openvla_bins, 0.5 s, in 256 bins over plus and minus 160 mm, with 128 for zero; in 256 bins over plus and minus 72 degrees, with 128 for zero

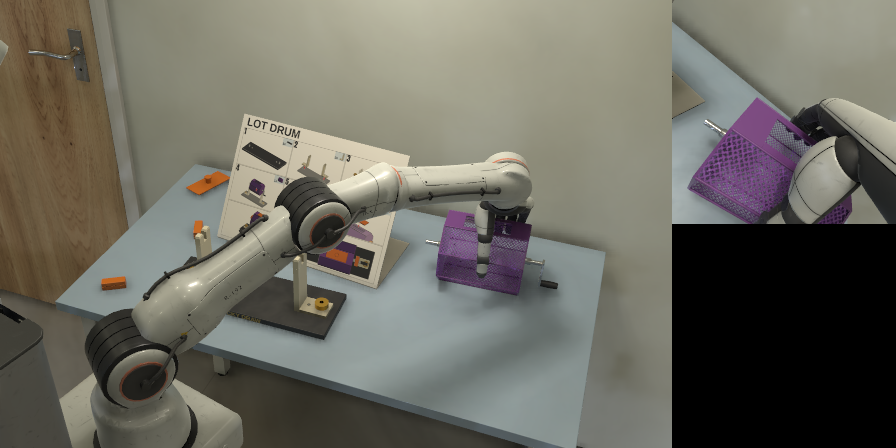R 331 51 1704, -1 82 58, 28 -55 79, 136, tips 23 -15 175, 30 154 173, 6 152 177, -18 152 172, -39 145 147. Base. Camera 1116, 1 -82 -58

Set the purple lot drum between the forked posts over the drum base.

129 105 112 128 128 128 247 127 127 128 128 128 128 128 128 128 128 128 128 128 130 127 128 128 128
